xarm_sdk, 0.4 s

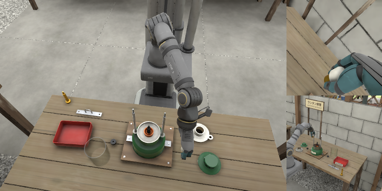R 632 145 183, 0 -1 -100, 100 5 -1, 15, tips 13 24 105, 18 52 106, 3 52 105. Base. Camera 907 44 868, -59 -11 -80, -15 99 -2
arm.set_servo_cartesian([632.1, 145.3, 182.7, -179.7, 0.4, 92.9])
arm.set_gripper_position(158)
arm.move_thumb(12.8, 24.0, 104.6)
arm.move_index(18.1, 51.6, 105.6)
arm.move_middle(3.4, 51.6, 105.5)
base.move(0.0, 0.0, 0.0)

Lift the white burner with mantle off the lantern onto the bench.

arm.set_servo_cartesian([641.5, 174.0, 72.3, -180.0, 0.1, 93.7])
arm.set_gripper_position(6)
arm.move_thumb(14.3, 32.1, 102.6)
arm.move_index(17.5, 44.9, 103.6)
arm.move_middle(3.5, 47.9, 104.3)
base.move(0.1, -0.1, 0.0)
